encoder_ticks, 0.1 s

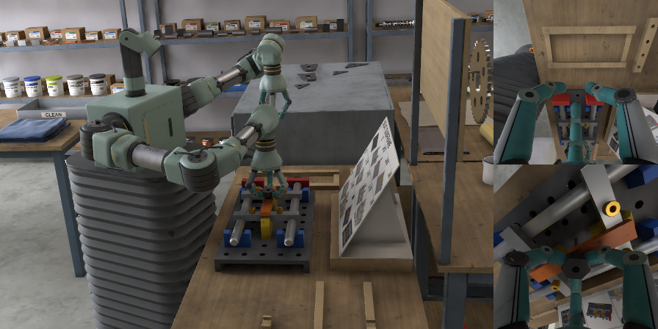R joints 83 9 -75 95 -144 132 167, 464 20 128, 0 -1 -100, 66 75 -1, 31, tips 0 -24 131, 21 12 132, -20 12 131. L joints 118 73 -86 125 -120 142 52, 329 358 269, 0 0 -100, 65 76 0, 35, tips 0 26 147, 22 -13 147, -23 -13 147. Torso joints 272. Base. Camera 1242 -1465 867, -46 81 -35, 88 47 -7
2996,2152,1193,3132,404,3554,3948,31,0,-24,131,21,12,132,-20,12,131,3387,2873,1070,3467,682,3659,2635,35,0,26,147,22,-13,147,-23,-13,147,272,0,0,2048

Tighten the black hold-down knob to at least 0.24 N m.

2996,2152,1194,3134,401,3558,3962,17,0,-19,129,9,6,125,-11,6,125,3387,2873,1071,3468,683,3659,2636,36,0,26,147,21,-13,147,-22,-12,147,272,0,0,2048
